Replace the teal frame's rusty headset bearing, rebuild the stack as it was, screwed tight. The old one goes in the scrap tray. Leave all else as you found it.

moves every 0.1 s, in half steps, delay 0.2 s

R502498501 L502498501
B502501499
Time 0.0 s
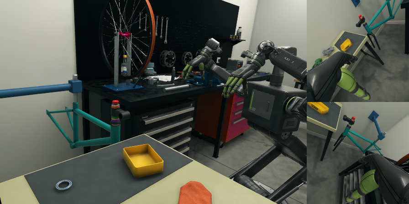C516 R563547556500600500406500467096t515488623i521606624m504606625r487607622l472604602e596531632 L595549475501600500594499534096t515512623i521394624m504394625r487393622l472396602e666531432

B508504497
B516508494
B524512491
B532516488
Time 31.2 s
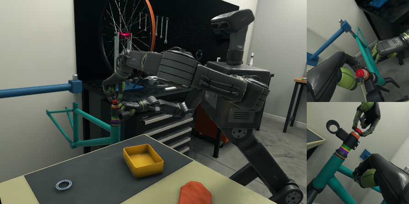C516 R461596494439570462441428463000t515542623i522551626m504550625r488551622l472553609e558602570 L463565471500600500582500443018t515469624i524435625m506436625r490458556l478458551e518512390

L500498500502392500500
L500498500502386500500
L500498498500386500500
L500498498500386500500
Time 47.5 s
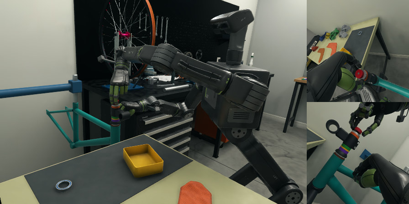C516 R461596495439570462441428463000t515542624i522551626m504550625r488551622l472553609e558602570 L462564472500600500501500600033t514478625i524429626m506429625r490459561l478460555e513512441

L503498496500582500500
L503498496500602500500e495490408
Ri499497499 L503496496498608500500r500499501l500499501
L504498499498610500500r500499501
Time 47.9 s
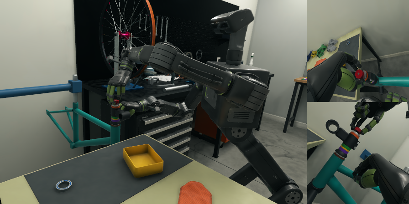C516 R461596494439570462441428463000t514542623i522551626m504550625r488551622l472553609e558602570 L462564471500600500553500585032t515476624i524429626m506429626r490461565l479462558e511510425

L504498499500612500500l500499501
L502500498500612500500r500500501l500500501
L502500498500612500500
L502498498500610500500
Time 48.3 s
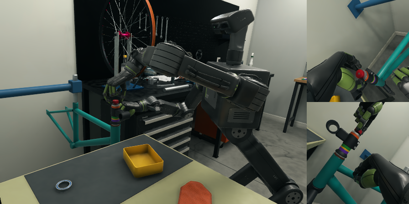C516 R461596495439570462441428463000t514542623i521551626m504550625r488551622l472553609e558602570 L462564471500600500598501518032t515476624i524429626m506429626r490460566l479461559e513511403

L503498496500604500500e516536434
L502498498500594498500
L500498500500590498500
L500500500500590500500
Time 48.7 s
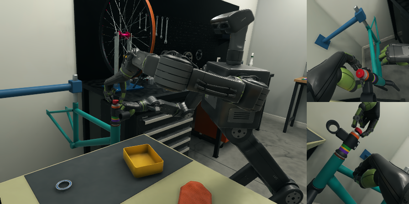C516 R461595494439570462441428463000t514542623i521551626m504550625r488551622l472553609e558602570 L463564471500600500583500445032t515476624i524429626m506429626r490460566l479461559e517519389

L500500498500590500500e488536510
Rt501503500 L500498498498592500500
L502496500500594502500
L502500500500598502500e472520569
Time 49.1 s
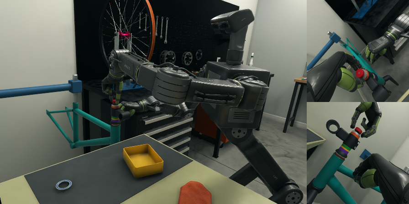C516 R461596494439570462441428463000t514542623i521551626m504550625r488551622l472553609e558602570 L462564471500600499531499405032t515476624i524429626m506429626r490460566l479461559e514527391

L500500500498606502500
Rt501502499 L502498502498604502500
L502500502498590500500
L502498498498568500500
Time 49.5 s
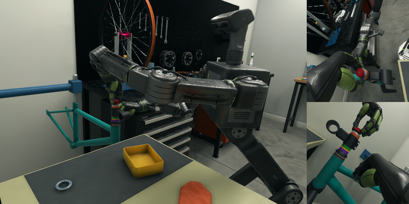C516 R461596494439570462441428463000t514542624i521551626m504550625r488551622l472553609e558602570 L462564471500600500458500409032t515476624i524429626m506429626r490460566l479461559e508530410

L505496497498536502500
hold
hold
L501498496500500500500
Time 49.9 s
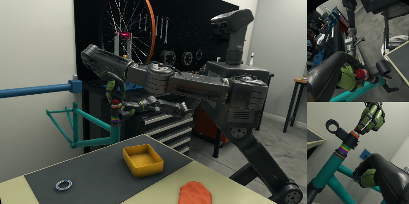C516 R461596495439570462441428463000t514542624i521551626m504550625r488551622l472553609e558602570 L462564472500600500432500427032t515476624i524429626m506429626r490460566l479461559e507528423

hold
hold
L504498501t500495500i500506500m500506500
L504500501
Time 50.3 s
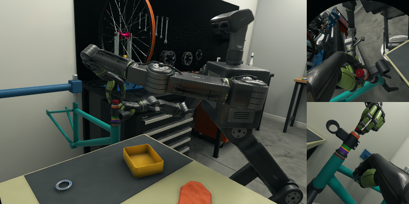C516 R461596495439570462441428463000t514542624i521551626m504550625r488551622l472553609e558602570 L462564471500600500432500427032t515476624i524429626m506429626r490460566l479461559e508527424

Li500506500m500506500
L502498498500494500500t500496500i500501500m500505500
L502498498500472500500t500499500i500502500m500501500
L503498496500444500500t501491498i499506498m500504498r500500499l500499499e505508410
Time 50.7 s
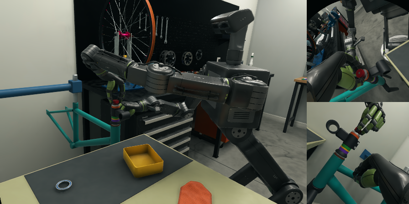C516 R461596495439570462441428463000t514542624i521551626m504550625r488551622l472553609e558602570 L462564472500600500433500426022t515472624i524434626m506436626r490460566l479461559e507528424

L505498495502420500500t502483494i498510497m499507496r500500497l501500497
L505498495502406500500t503478492i498512496m499510495l501499497
L505498497502400500500t504479493r500500497
L506496499502400500500t505480493i498513496r500500497l501500498e532472416
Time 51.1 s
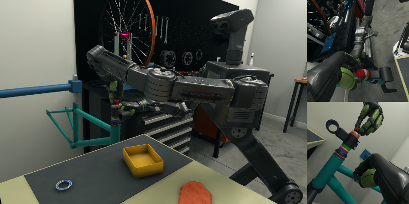C516 R461596494439570462441428463000t514542624i521551626m504550625r488551622l472553609e558602570 L462565471500600499480499402018t513469623i524435625m506438624r491460564l479461557e510530402

L506496501504404501500m500509497l500500498
L506498501502410500500r500500497l500500498e525446463
L506498501502412500500
L506498503502414500500t506479493i498513496r500500497l500499498
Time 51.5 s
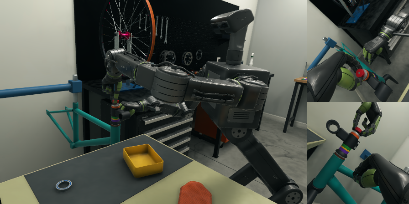C516 R461596494439570462441428463000t514542624i521551626m504550625r488551622l472553609e558602570 L462565471500600500549499413017t512469623i524436625m506438625r491460561l479460555e516522389

L504498503500414500500
L504498503500410500500e489482535
L504498503500400502500t507479493r499499499l500499498
L503498505500390502500
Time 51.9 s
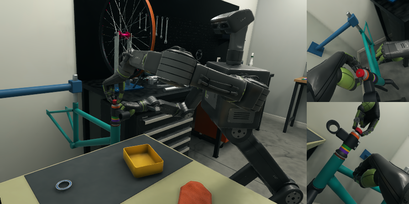C516 R461595494439570462441428463000t514542624i521551626m504550625r488551622l472553609e558602570 L462564471501600500592499460017t513469623i524435625m506438625r491460558l479459553e517513391

L501498504500386500500
L501498504500386500500r500499499
L499498504498386500500e488482613
L499498504498386500500
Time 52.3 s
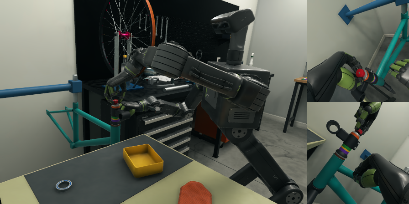C516 R461596494439570462441428463000t514542624i521551626m504550625r488551622l472553609e558602570 L463564471500600501592499539017t513469624i524436625m506439625r490459557l478459551e513510408

L499498504498386502500r500498499
L497498504500392502500
L498500502500402500500e504522598
L498500502500424500500e516500583
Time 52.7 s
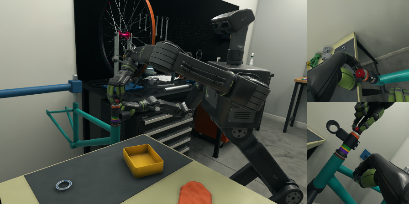C516 R461596494439570462441428463000t514542624i521551626m504550625r488551622l472553609e558602570 L463564472500600500534500594017t512470624i524436625m506438625r490457556l478459551e511512431

L498498500500460502500
L498498500t508479493i498513496
L498498500500498500500
hold
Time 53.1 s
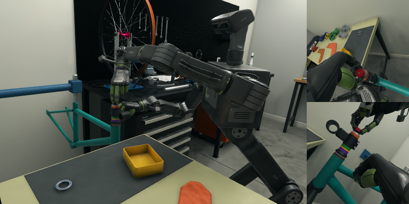C516 R461596495439570462441428463000t514542624i521551626m504550625r488551622l472553609e558602570 L463564472500600500500500600017t513469624i524436625m506438625r490457556l478459551e513512441

hold
Lt505487497i499509498m500505498
Lt501498500i500502500m500501500
Lt500502500i500498500m500498500
Lt500504500i500496500m500496500
Lt501506500i500494500m500493500r500501501l500501501
Lt502506500i500495499m501493500r500501502l501502503
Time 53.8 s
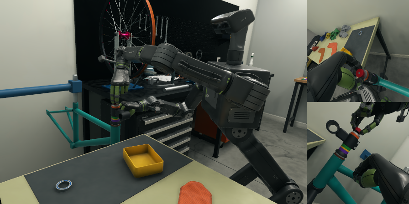C516 R461596495439570462441428463000t514542624i521551626m504550625r488551622l472553609e558602570 L463564472500600500500500600021t513471624i524434626m506436625r490457556l478459551e513512441

Lt502503500i500498499m501494500r500502506l500502505
Lm501498500r500501504
L505496497500510500500m500501500r500503504
L505498497500536500500r500502503l501500502e491498462
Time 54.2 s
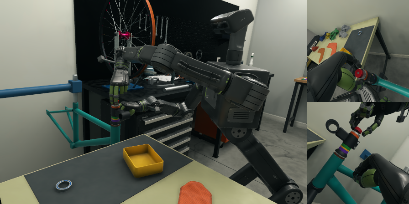C516 R461596495439570462441428463000t514542624i521551626m504550625r488551622l472553609e558602570 L462565472500600500500500600033t514477624i524429625m506428625r490459560l478461555e513512442

L503498496500564500500r500501503e489498434
L503498496500590500500l501500502e490496416
L503496496500606500500r500499502l500500502
L503496496500610500500
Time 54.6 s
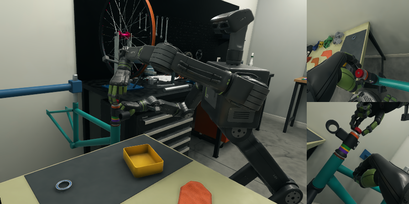C516 R461596495439570462441428463000t514542624i521551626m504550625r488551622l472553609e558602570 L462565472500600500533500594032t515477624i524429625m506430625r490461564l479461557e511511429

L504498499500612500500l500500502
Ri500498499 L504498499500612500500r500500501l500500501
L502500498498612500500
L502500498498612500500
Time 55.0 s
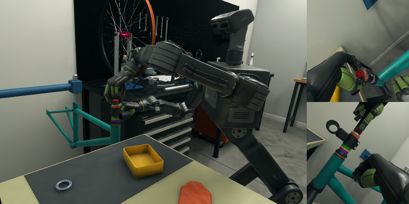C516 R461596494439570462441428463000t514542624i521551626m504550625r488551622l472553609e558602570 L462564472500600500587500549032t515477624i524429625m506430625r490460565l479461559e512510412

L502500498500608500500e517534424
L502498498500598498500
L500498498500592498500
L500500498500588500500
